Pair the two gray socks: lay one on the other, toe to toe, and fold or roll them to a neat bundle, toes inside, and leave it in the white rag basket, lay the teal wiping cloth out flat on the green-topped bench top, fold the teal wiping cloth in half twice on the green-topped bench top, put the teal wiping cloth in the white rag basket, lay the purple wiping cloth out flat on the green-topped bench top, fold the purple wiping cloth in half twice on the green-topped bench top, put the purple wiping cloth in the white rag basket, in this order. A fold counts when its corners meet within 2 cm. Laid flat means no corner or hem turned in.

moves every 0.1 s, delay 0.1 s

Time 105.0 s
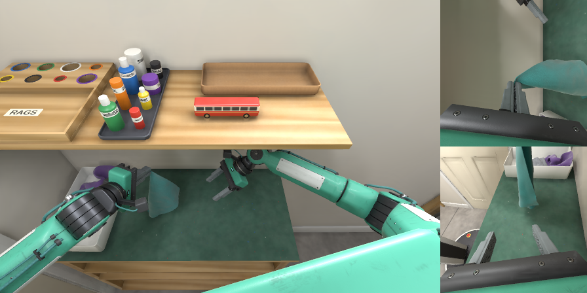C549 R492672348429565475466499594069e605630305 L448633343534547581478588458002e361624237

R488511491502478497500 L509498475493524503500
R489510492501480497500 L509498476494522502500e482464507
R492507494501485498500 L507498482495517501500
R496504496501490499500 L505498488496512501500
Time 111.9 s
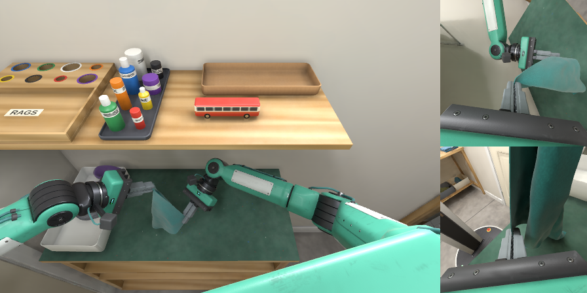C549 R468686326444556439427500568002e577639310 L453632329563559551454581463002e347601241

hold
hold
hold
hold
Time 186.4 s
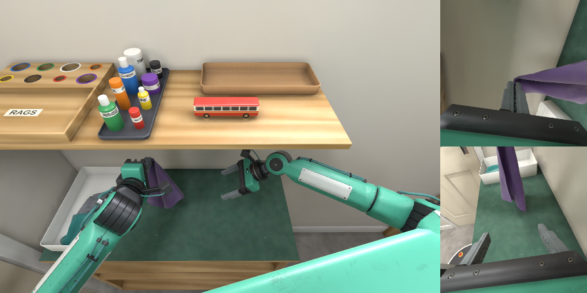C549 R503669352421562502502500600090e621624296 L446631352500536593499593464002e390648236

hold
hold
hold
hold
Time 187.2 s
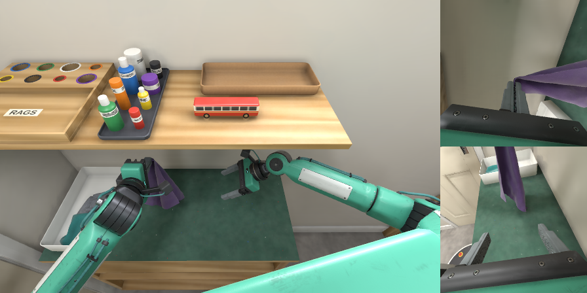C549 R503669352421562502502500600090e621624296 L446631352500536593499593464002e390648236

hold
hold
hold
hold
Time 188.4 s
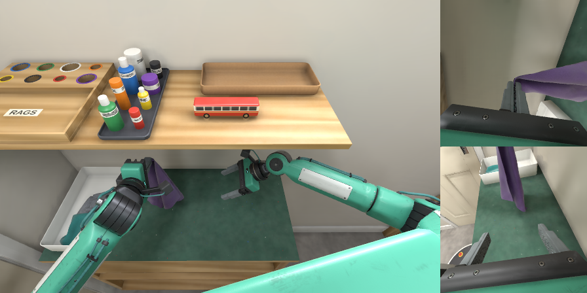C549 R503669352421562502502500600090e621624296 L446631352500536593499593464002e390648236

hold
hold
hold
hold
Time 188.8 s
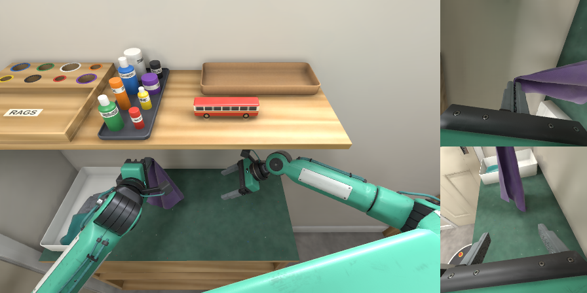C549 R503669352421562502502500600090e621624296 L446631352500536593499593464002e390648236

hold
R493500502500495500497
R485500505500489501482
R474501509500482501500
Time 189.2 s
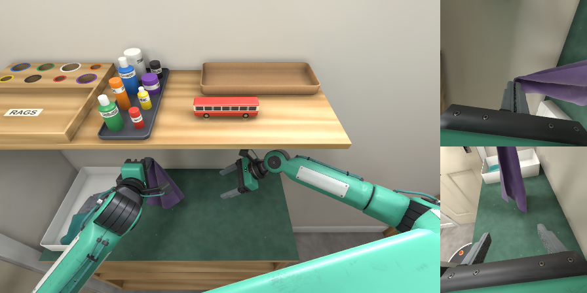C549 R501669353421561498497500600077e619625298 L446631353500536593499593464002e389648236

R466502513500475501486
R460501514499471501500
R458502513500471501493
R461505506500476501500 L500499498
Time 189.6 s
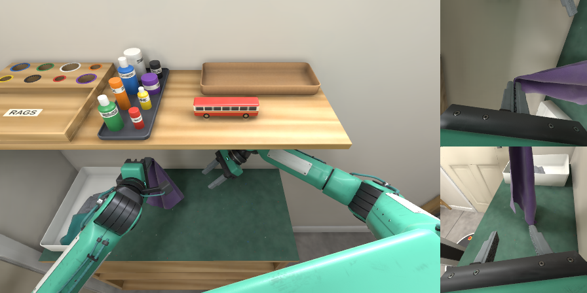C549 R486670359427559467459501591050e599628312 L446631352500537593499593463002e390648236

R466509498500483500500 L500499497501501500500
R473513490501491500500
R478516486501497500500
R485514488 L502499499
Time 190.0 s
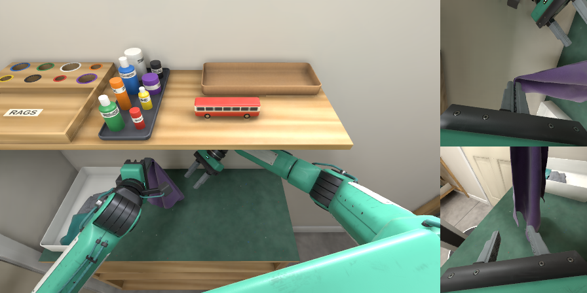C549 R473675358435559451440500580050e577629321 L446631352501536593499593464002e390648235

R490509492
R496504495
hold
R501499499
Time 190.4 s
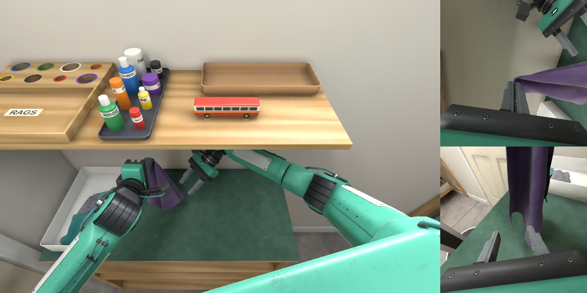C549 R468679355435559452440500580050e572631320 L446631352501536593499593464002e390648235

hold
hold
hold
R501499500
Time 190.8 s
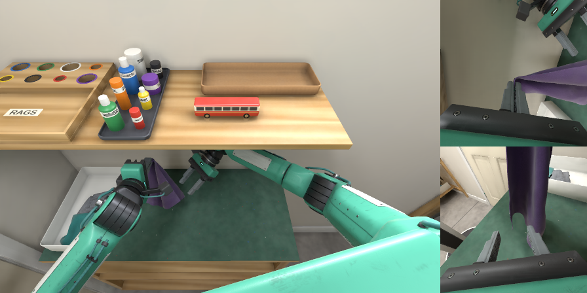C549 R468679355435559452440500580050e572631320 L446631352501536593499593464002e390648235

hold
hold
R501499499
hold
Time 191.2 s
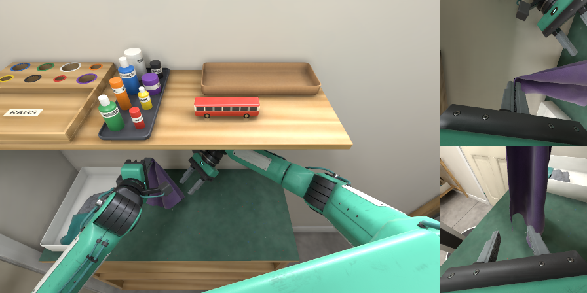C549 R469679355435559452440500580050e572631320 L446631352501536593499593464002e390648235

hold
hold
hold
hold
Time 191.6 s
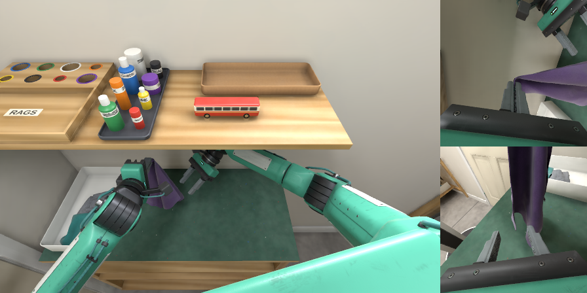C549 R469679355435559452440500580050e572631320 L446631352501536593499593464002e390648235

hold
hold
hold
hold
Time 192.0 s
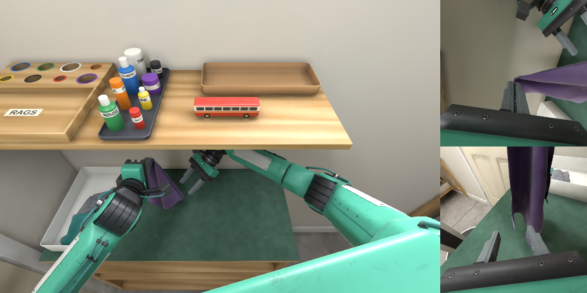C549 R469679355435559452440500580050e572631320 L446631352501536593499593464002e390648235

hold
hold
hold
hold
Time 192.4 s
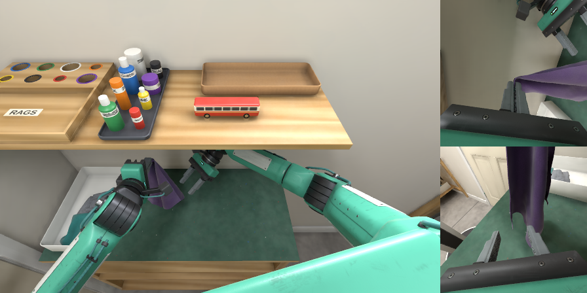C549 R469679355435559452440500580050e572631320 L446631352501536593499593464002e390648235

hold
hold
hold
hold
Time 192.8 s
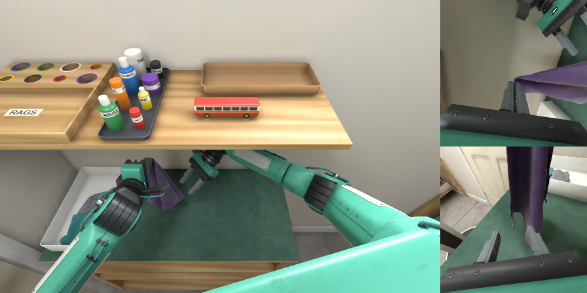C549 R469679355435559452440500580050e572631320 L446631352501536593499593464002e390648235

R498501497
R496503494500500500494
R492507491e494501500
R489509489500500500489
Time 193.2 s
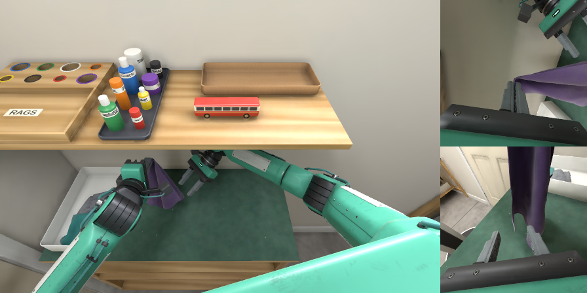C549 R467680354435559452440500580044e572631320 L446631352501536593499593464002e390648235

R488510487
R487512485500500500491
R488510487
R491507490500500500481
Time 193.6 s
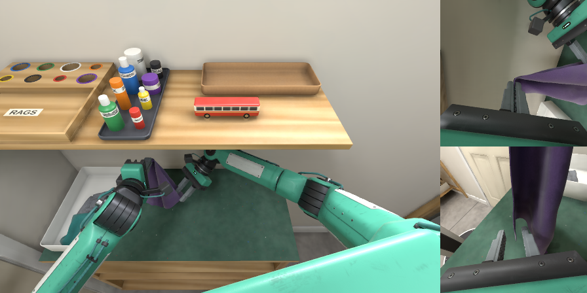C549 R461686349435559451440500580030e568633318 L446631352501536593499593464002e390648235

R495504494
R498502497
hold
hold
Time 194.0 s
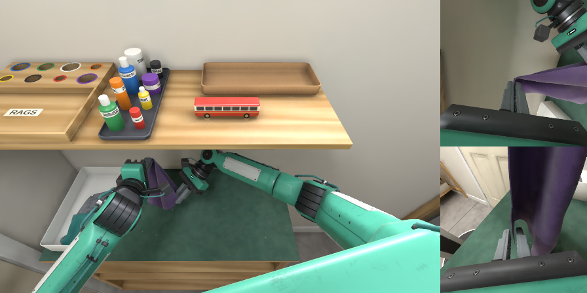C549 R459687347435559451440500580011e566635317 L446631352501536593499593464002e390648235

R501499499500500500489
hold
hold
hold
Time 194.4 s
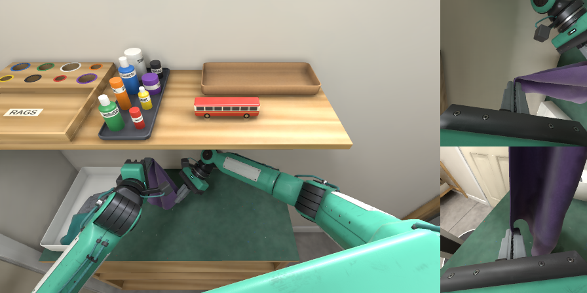C549 R459688347436559451440500580002e566635317 L446631352501536593499593464002e390648235

hold
hold
hold
hold
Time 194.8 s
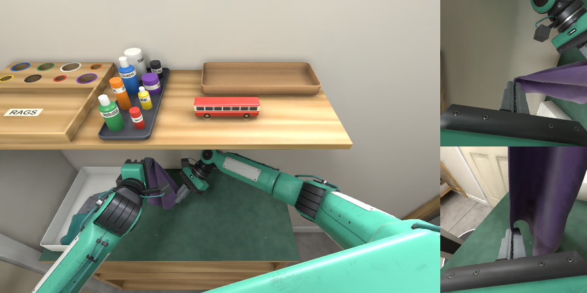C549 R459688347436559451440500580002e566635317 L446631352501536593499593464002e390648235

hold
hold
hold
hold
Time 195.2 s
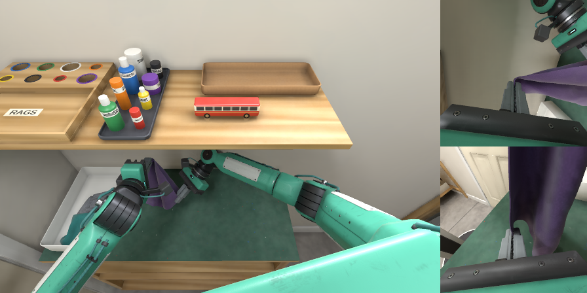C549 R459688347436559451440500580002e566635317 L446631352501536593499593464002e390648235

hold
hold
hold
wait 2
R506496498502502499500 L501500500499500500500
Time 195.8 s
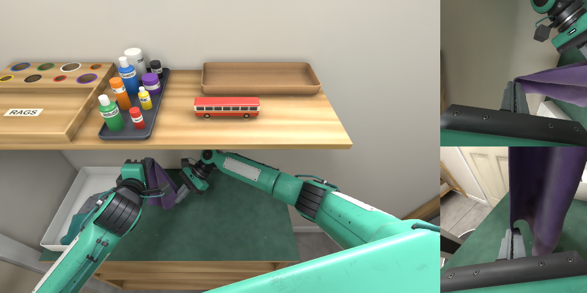C549 R459688347436559451440500580002e566635317 L446631352501536593499593464002e390648235

R513492498505503498500 L500501501498501499500
R523487498508505495500 L501502503498503499500
R531483497510508493500 L501504505497505499500
R536480496512509493500 L501505506496506498500
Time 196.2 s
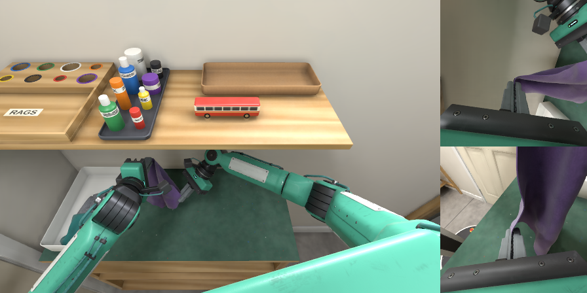C549 R465684346436565459444497583002e576634316 L446632353503538592499592462002e389647237

R537479497513509493500 L500505506495505497500
R535478501514511491500 L500506507495505497500
R532478505516512490500 L500507509495505498500
R527477512519513488500 L500507510496505498500
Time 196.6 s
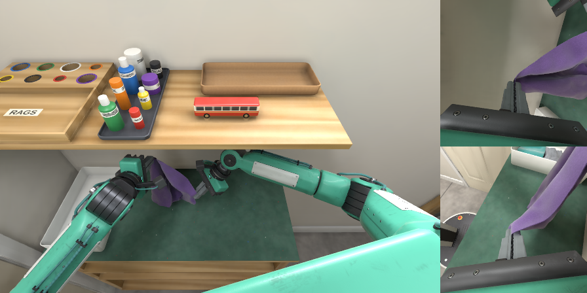C549 R480676346441579483456486589002e596628314 L446635357512544589499590456002e383643240

R524476518521515487500 L501508511495505497500
R522476522523516486500 L501509513495505497500
R521475524524517486500 L501509513495504497500
R519475526524518487500 L501509514495504498500
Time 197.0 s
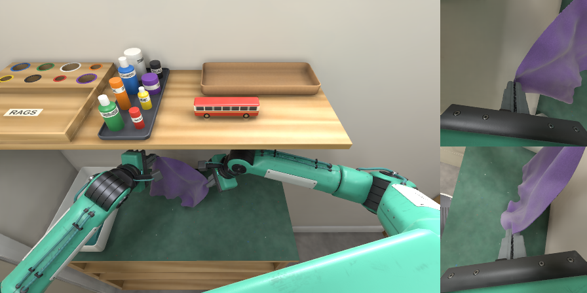C549 R492665353458588521471465589002e604622315 L447639362521550584499586449002e380640246

R518477528523519487500 L502509516495504498500
R515480532521520489500 L502510520496504497500
R512483535520521491500 L503510524496504497500
R510486535519521492500 L503509525496504497500
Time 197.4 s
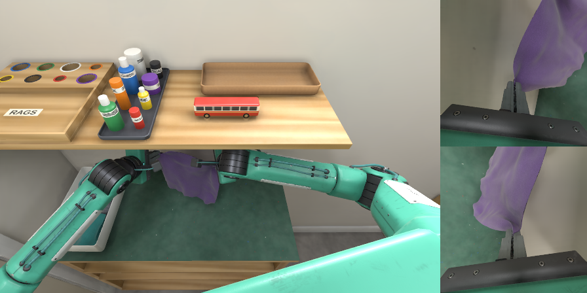C549 R500655366485580558486440579002e599622319 L448643370528555579499582443002e380637253

R509488533517520493500 L503508524496504498500e507494522
R507491525512515495500 L502506517497503498500e507496517
R504494515508510497500 L502503510e504497511
R502497506504505498500 L501501503
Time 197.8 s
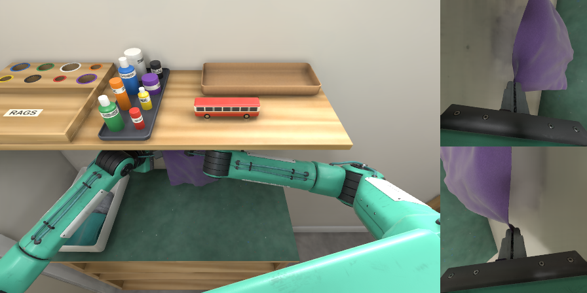C549 R504650379511564576500423564002e589623322 L449647380534558574499579439002e383634261

hold
R500499499
hold
hold
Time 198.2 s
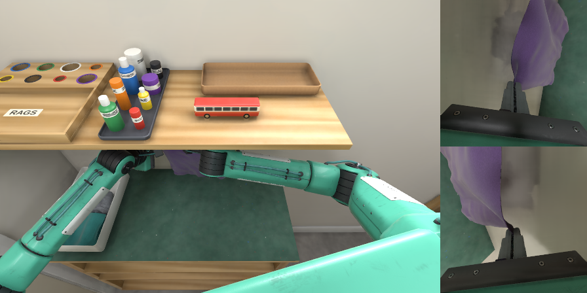C549 R504649382516561578501421562002e587623323 L450648382535558574499579439002e383634263

hold
L501499500
hold
hold
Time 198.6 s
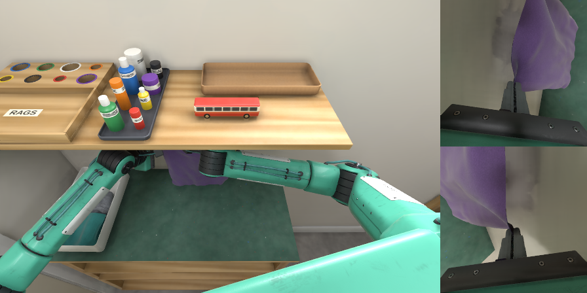C549 R504649382516561578501421562002e587623323 L450648382535558574499579439002e383634263

hold
hold
hold
hold
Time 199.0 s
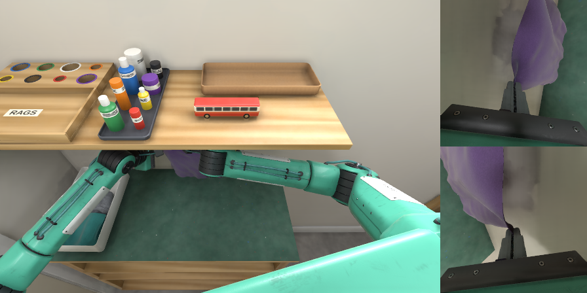C549 R504649382516561578501421562002e587623323 L450648382535558574499579439002e383634263

hold
hold
hold
hold
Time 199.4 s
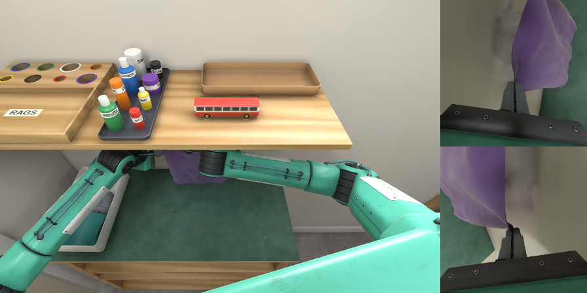C549 R504649382516561578501421562002e587623323 L450648382535558574499579439002e383634263

hold
hold
hold
hold
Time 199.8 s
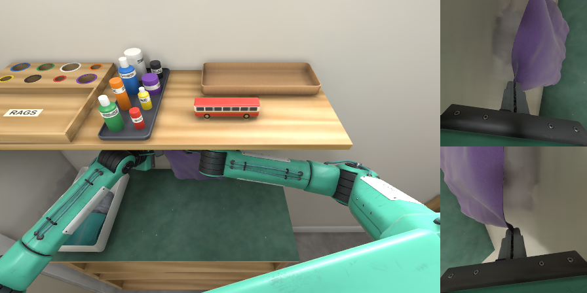C549 R504649382516561578501421562002e587623323 L450648382535558574499579439002e383634263

R501505494501499501500 L500505493
R501513488 L500512486499499501500
R501523479500499501500 L501522476499498502500
R501531471499498501500 L501530467
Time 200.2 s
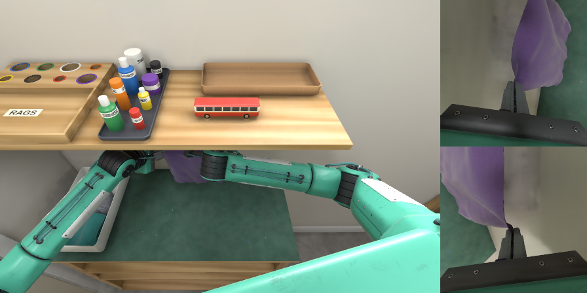C549 R504652379514561578501421561002e588625321 L450651379534559574499578438002e383635260

R500535466499499501500 L500535461500499501500
R500536463499500501500e502515483 L500537460499499500500
R500537462e501514483 L500538460498500500500
R500537462499500500500 L501537459
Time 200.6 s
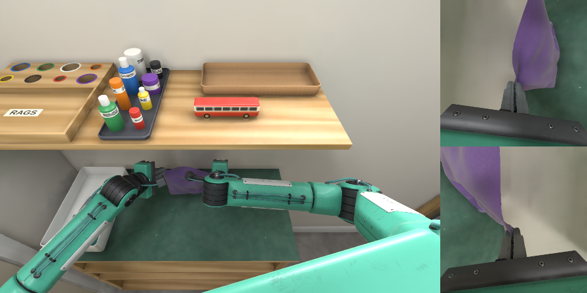C549 R504667366512562577501422563002e590632313 L449666364531560574499578437002e382641245

R501537462498500500500 L501537459499500500500
R501537462 L501537459499500500500
R501537462 L500537459
R501537461 L500537459499501500500
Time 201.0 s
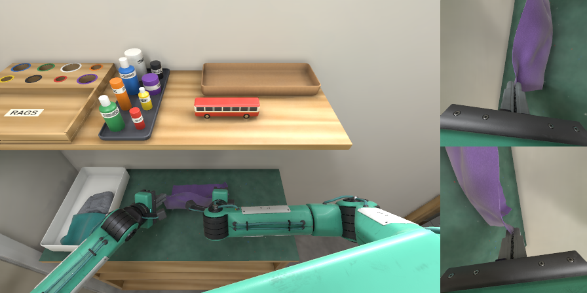C549 R504684349512564576501423564002e590639304 L449683347531561573499577436002e381644228

R501537462e495514481 L500537460
R500536462e494513482 L500536461
R501532463499500500500 L500532462
R501527465 L501526463
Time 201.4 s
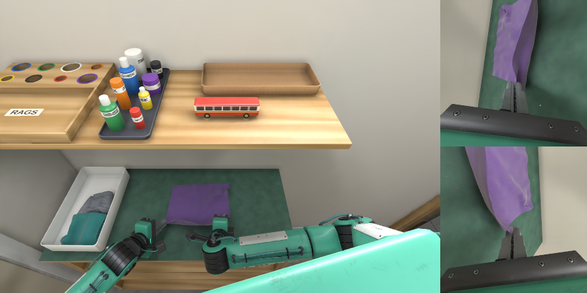C549 R504701333512563576501423564002e588646295 L448699330532561572499576435002e383645213

R501519469 L501519467
R501512473 L501513473
R500508482 L501507482
R500504490500500500518 L500504490500500500518
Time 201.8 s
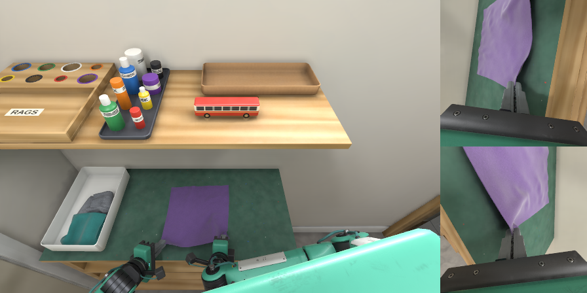C548 R504710319512564576501423564002e586650288 L448709316532561572499577436002e386644201

L500501496
R501500499
hold
R501499499
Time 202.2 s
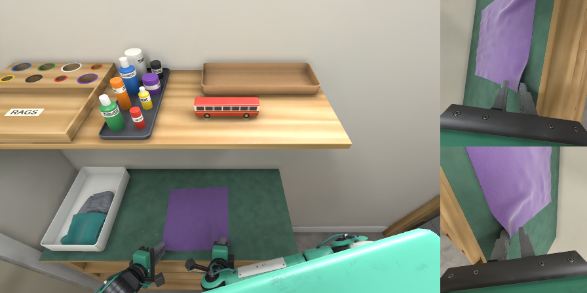C549 R504711317512564576501424564020e585651286 L448710314532561572499577436020e386644198

hold
R500498498 L500498498
R500494492 L498494493499500501500
R499489487498500501500 L496489488498499502500e497495489
R499483489492499502500e507496505 L496483492493497504500e497497496
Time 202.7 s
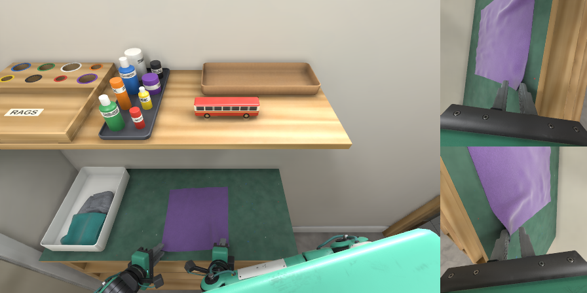C549 R503710314512565575501424565020e586651285 L447708312531563572498576435020e385643197

R501478496486498502500e512491512 L499478501486495507500
R503476509480498503500 L503476516480492510500
R504477520476497504503 L507477527476490512503
R503479528475497504500 L509478534475491512500
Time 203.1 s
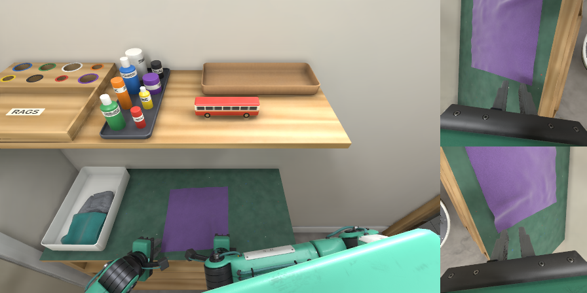C548 R504700316507581558502442581020e591647290 L447699315516580557497558419021e386645203

R502481534476498504505 L509480539476493511505
R499484540479498503500 L508483544479495507500
R497488546483499501506 L506487549482498503506
R496491550486500501500 L505491552485499501500
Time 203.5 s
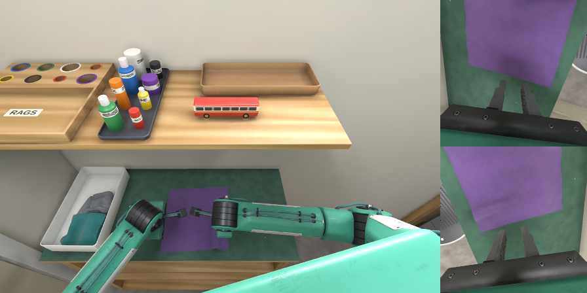C549 R504693332501596527502473596034e595639300 L450692332501596528499528404034e399653234

R495492552487500501506 L505492553487499501507
R495492551488500500500 L505492551488500500500
R496493548489500500500 L504492548489500500500
R497494537491500500500 L502494537492500500500
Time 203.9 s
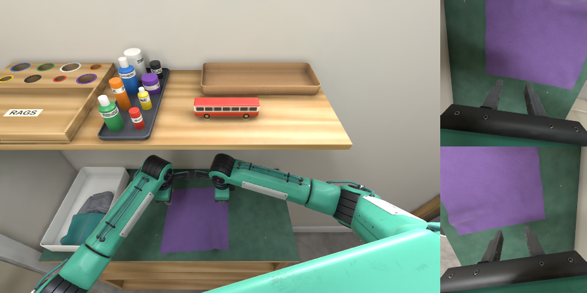C549 R502690354500600508502492600040e589633312 L453689355500600507499507400041e410647264

R498495524494500500500 L502495524495500500500
R498497511 L501496511497500500500
R499498502500500500503
R500499498 L500499499
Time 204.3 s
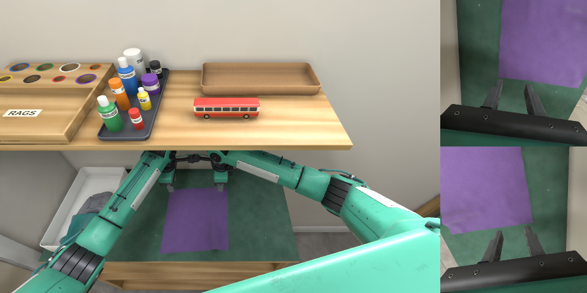C549 R502689364500600500502500600041e583630317 L454687364499600499499499400041e417640278

hold
hold
hold
hold
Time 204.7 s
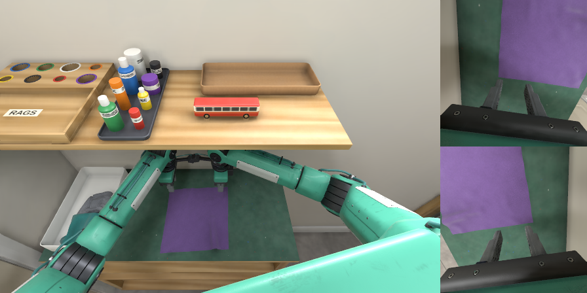C549 R502689364500600500502500600043e582630318 L454687364499600499499499400041e417640279

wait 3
L499499499
hold
L499499498
hold
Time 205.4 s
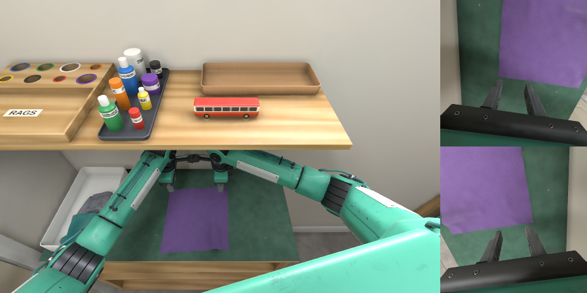C549 R502689364500600500502500600043e583630318 L454687364499600499499499400041e417640279

hold
hold
R500501492500500500497
R501505483500500500489
R503509471 L500499499
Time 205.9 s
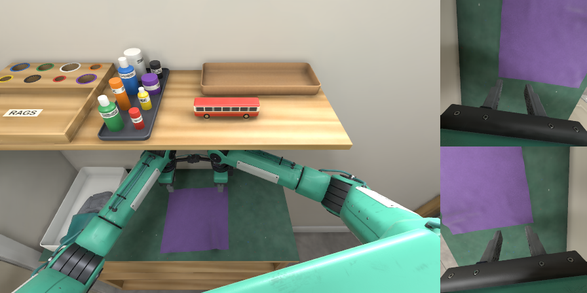C549 R502689363500600500502500600040e583630317 L454687364499600499499499400041e417640278

R504512461501500500491e512508486
R504516454e513510483
R504517451500500500492
R504517450
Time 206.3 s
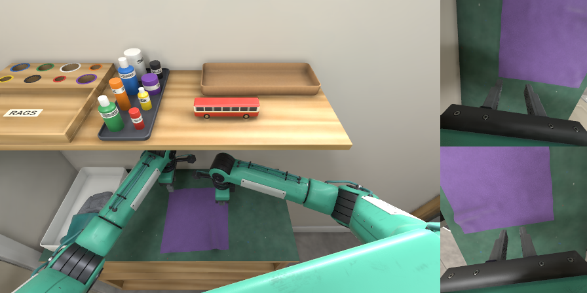C549 R503695347500600501502499600023e588634311 L454687364499600499499499400041e417640279

R503517451499500500493
R503517453
R504518456
R503519465
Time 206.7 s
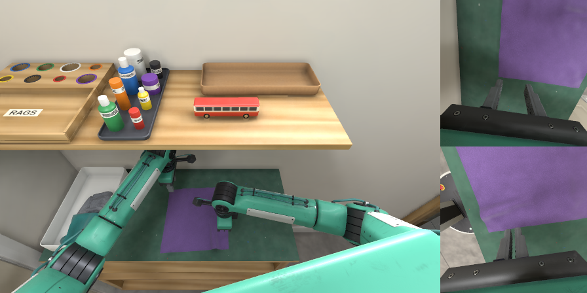C549 R504703326500600500502500600006e593640301 L454687365499600499499499400041e417640279

R502521476
R500521488
R500519495500500500504
R500514499500500500504
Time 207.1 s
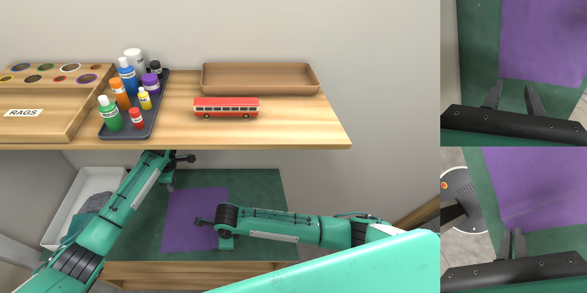C549 R505712316500600500502500600006e594643295 L454687365499600499499499400041e417640279

R500508499500500500497
R502503499
R504501498500500500497
R506501498
